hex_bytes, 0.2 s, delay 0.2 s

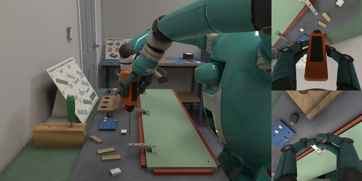R -43 361 1127, 0 100 -1, 58 0 82, 0, tips 0 -9 129, 12 9 130, -12 5 129. L -16 209 721, -41 84 36, -66 0 -75, 35, tips 0 26 145, 12 -26 146, -12 -26 146. Base. Camera 461, 0 27 96, 100 -1 0

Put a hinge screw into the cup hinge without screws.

840A417ED805805611FFF800800800800800800800800800800800800800800800D66800800800800800800800800800800800800
